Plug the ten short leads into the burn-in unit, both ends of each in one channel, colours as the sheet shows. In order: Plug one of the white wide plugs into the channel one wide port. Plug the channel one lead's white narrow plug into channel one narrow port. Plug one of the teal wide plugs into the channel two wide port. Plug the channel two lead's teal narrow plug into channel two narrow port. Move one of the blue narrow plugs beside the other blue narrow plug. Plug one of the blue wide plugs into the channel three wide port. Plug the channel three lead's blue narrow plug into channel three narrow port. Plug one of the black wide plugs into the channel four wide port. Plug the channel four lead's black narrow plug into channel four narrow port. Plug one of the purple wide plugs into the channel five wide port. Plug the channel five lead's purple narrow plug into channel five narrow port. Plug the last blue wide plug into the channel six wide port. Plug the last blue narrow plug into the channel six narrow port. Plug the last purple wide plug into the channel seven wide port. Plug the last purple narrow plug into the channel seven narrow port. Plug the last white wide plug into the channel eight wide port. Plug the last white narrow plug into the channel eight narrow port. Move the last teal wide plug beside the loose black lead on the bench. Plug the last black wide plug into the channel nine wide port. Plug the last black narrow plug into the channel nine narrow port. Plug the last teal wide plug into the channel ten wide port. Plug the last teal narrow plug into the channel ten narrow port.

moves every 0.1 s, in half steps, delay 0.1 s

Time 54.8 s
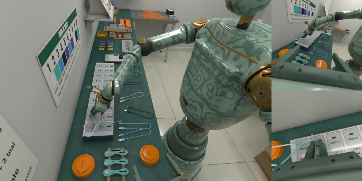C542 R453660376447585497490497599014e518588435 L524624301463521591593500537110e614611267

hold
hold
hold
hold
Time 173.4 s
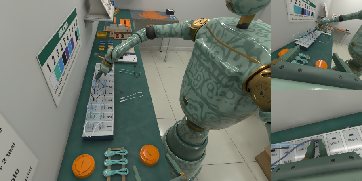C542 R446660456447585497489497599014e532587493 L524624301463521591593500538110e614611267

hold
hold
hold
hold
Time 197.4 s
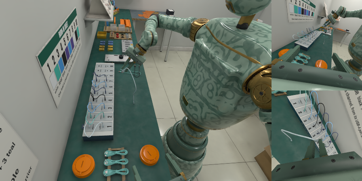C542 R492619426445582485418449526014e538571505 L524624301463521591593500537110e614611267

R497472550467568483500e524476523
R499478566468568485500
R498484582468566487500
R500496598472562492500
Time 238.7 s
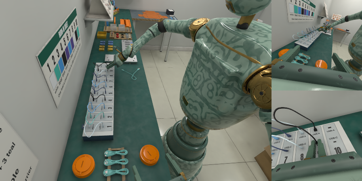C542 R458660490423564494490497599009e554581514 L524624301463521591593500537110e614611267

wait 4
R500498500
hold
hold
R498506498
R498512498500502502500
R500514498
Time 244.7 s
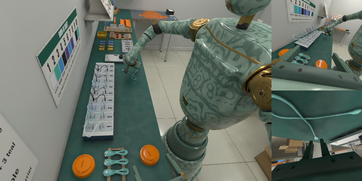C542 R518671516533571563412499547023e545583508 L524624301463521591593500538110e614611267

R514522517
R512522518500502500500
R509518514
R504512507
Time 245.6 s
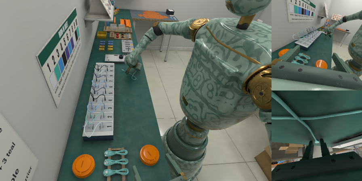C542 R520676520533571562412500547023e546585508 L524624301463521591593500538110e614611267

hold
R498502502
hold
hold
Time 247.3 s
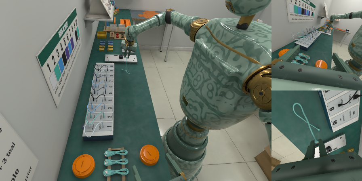C542 R493642505486597518401484507014e563568521 L524624301463521591593500537110e614611267

R490408447467468528500
R499404451468468530500
R510400461470470529500
R514398472474472529500
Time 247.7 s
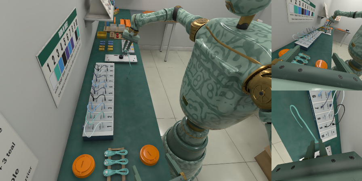C542 R491623494464593490407464490014e576564525 L524624301463521591593500537110e614611267

R516406482479476523500e559498509
R516422488482482519500
R511446493487488513500
R508468498492492508500
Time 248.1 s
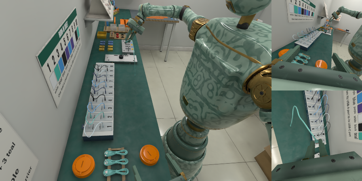C542 R494604490453582469418446483014e590562526 L524624301463521591593500537110e614611267

R504484499
hold
hold
R500500500
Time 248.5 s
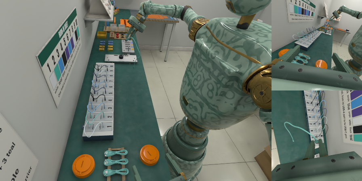C542 R495602490452581467419445482014e591562526 L524624301463521591593500537110e614611267

hold
R500500502498504498500
R501506504492514494500
R499512506483530489500
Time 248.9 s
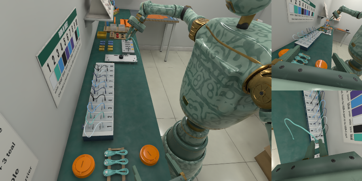C542 R495602491452581467417446487014e591562526 L524624301463521591593500537110e614611267

R500520508474548483500
R500526510464560477500
R501530512462564476500
R499534515462566476500
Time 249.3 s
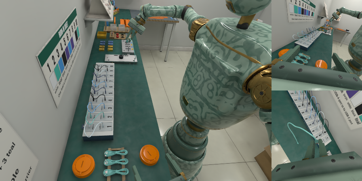C542 R495606492450581468414457527014e592561526 L524624301463521591593500537110e614611267

R499540515462566478500
R499548513460566478500e504506501
R501558512461562480500e500508500
R499572513466554485500
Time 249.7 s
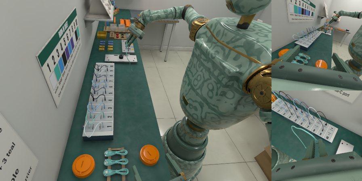C542 R494617495448580470437487577014e592561526 L524624301463521591593500538110e614611267

R498590511478538493500
R491598506488524501500
R480600504493516506500
R464596506495516507500
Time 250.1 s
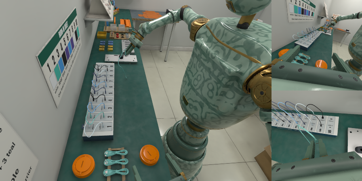C542 R493635497443578472454498589014e589562526 L524624301463521591593500538110e614611267

R446588508497520507500
R430574508497522507500
R413556507498522509500
R404536510499522506500
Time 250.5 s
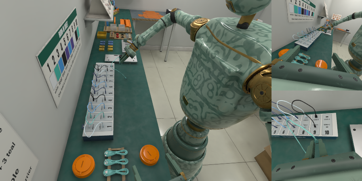C542 R481652499436574479467498594014e574567524 L524624301463521591593500538110e614611267

R394518514499520506500
R391506519499520504500
R389498519501518504500
R395498516501516504500e414514448
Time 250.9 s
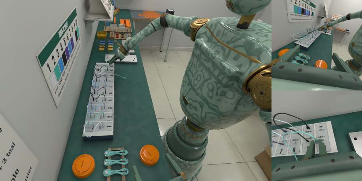C542 R457657502431571489483499598014e553575515 L524624301463521591593500538110e614611267

R409504513501514504500e422512444
R425508511503512503500e437520449
R451512509e461526462
R475512506
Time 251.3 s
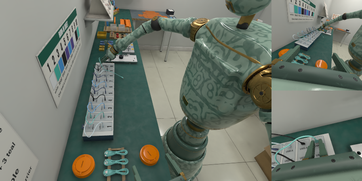C542 R443658504429570494490498599014e542577507 L524624301463521591593500538110e614611267

R490504502
hold
hold
hold
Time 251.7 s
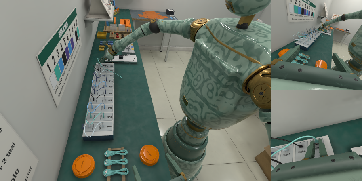C542 R441660504429570495490497599014e540580504 L524624301463521591593500537110e614611267

hold
hold
hold
R500504498498500498500
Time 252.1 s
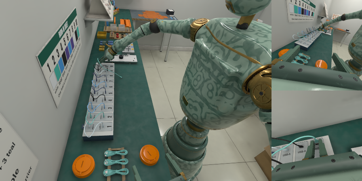C542 R441660504429570495490497599014e540580504 L524624301463521591593500538110e614611267

R501510496496500499500
R503516497
R502514500
R500512500
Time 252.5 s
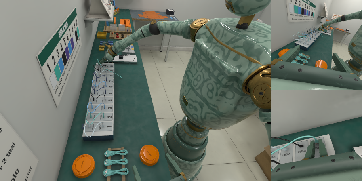C542 R441662503429570493490499599014e540583504 L524624301463521591593500537110e614611267

R500512502
hold
R500508502500500498500
hold
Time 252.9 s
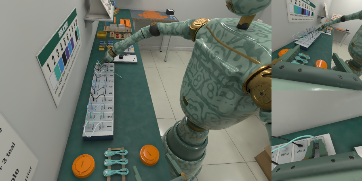C542 R441663503429570493490500599014e540585503 L524624301463521591593500537110e614611267

hold
R500510500
R500516500
R500522500
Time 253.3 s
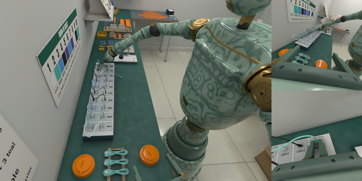C542 R441664503429570493490500599014e540586503 L524624300463521591593500537110e614611267

R500526502
R502530502
R502534502
R500528500
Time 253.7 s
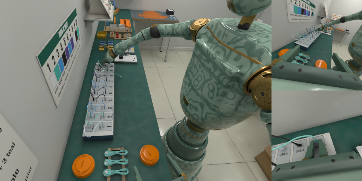C542 R441665503428568492490500599014e541589502 L524624300463521591593500537110e614611267

R500524502
R500512502
R500502502
R500500500
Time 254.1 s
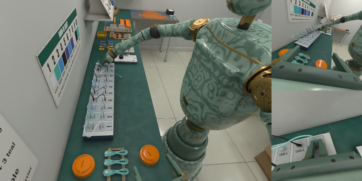C542 R441665503428569492490500599014e541589502 L524624300463521591593500538110e614611267

hold
hold
hold
R500500502500500500510
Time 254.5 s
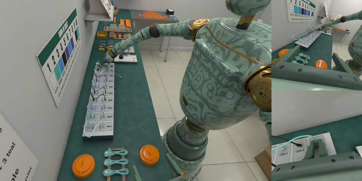C542 R441665503429570493490500599014e540587503 L524624301463521591593500537110e614611267

R500500502500500500509
hold
hold
R502494500
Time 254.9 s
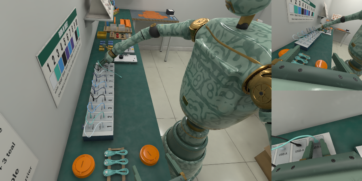C542 R441665504429570493490500599024e540588503 L524624301463521591593500537110e614611267

R510480500
R523462501e506438527
R535442502e521424540
R544430504e546440551
